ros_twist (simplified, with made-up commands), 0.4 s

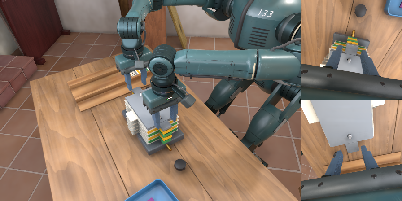R 551 -54 132, 1 -1 -100, 100 0 1, 45. L 555 143 130, 0 0 -100, 100 -1 0, 45. Base. Camera 800 568 671, -32 -66 -68, -87 48 -7

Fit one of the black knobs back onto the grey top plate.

right_twist: {linear: {x: -0.124, y: -0.096, z: 0.006}, angular: {x: 0.00, y: 0.00, z: 0.00}}
right_gripper: {position: 0.049}
left_twist: {linear: {x: 0.014, y: 0.150, z: 0.008}, angular: {x: 0.00, y: 0.00, z: 0.00}}
left_gripper: {position: 0.049}
cmd_vel: {linear: {x: 0.000, y: 0.000}, angular: {z: 0.000}}
